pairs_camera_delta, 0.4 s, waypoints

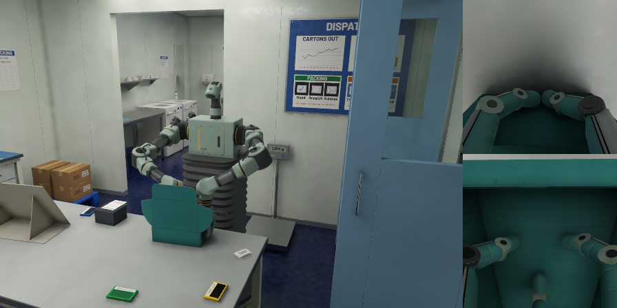R -270 382 1642, -1 97 26, 68 -18 71, 57, tips 0 -36 147, 31 19 146, -33 18 147. L -117 380 1613, 0 97 26, 29 25 -92, 10, tips 0 11 145, 8 -3 143, -17 -9 144. Base. Camera 1619, 1 -97 -26

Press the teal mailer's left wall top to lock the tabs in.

R: position x=-1 y=+8 z=+4 rotation rx=+0.3 ry=+0.0 rz=+0.2 grip=+7 thumb thumb_x=+0 thumb_y=-1 thumb_z=+0 index index_x=+4 index_y=+1 index_z=+1 middle middle_x=-6 middle_y=+2 middle_z=+2 | L: position x=-1 y=-1 z=+0 rotation rx=+0.1 ry=+0.0 rz=+0.1 grip=+27 thumb thumb_x=+0 thumb_y=+15 thumb_z=+2 index index_x=+14 index_y=-9 index_z=+4 middle middle_x=-7 middle_y=-4 middle_z=+3 | base forward=+0 left=+0 turn_left=+0.0
